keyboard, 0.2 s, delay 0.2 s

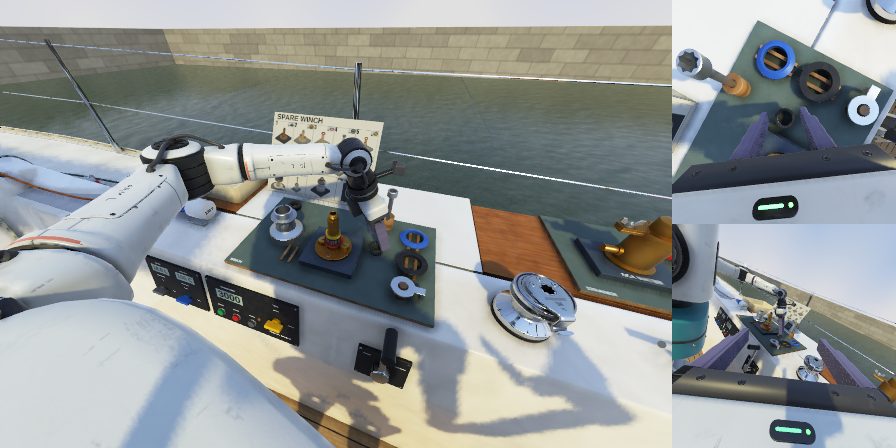R 355 221 -90, -47 7 88, 86 -21 47, 128. L 119 429 447, 33 94 10, 30 0 -95, 58. Base. Head 33 40. Camera 496, 0 65 76, 100 0 0

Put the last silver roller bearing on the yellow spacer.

L> f9
